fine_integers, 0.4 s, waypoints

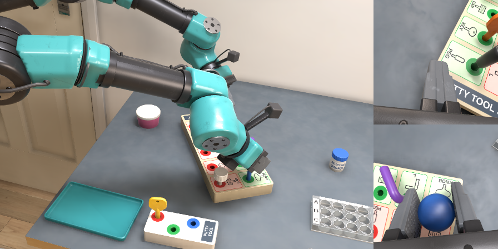R 924 -94 89, 55 39 -74, 58 -81 0, 38. L 888 169 52, 48 -66 -58, -81 -59 0, 0. Camera 763 -773 673, 1 80 -59, 100 1 4
92408,-9423,8867,-26099,-8358,-10059,3818,88779,16863,5240,21974,-11268,11441,0

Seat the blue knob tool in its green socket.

92410,-9424,7856,-26100,-8362,-10063,2807,88730,16789,4740,22011,-11257,11353,0
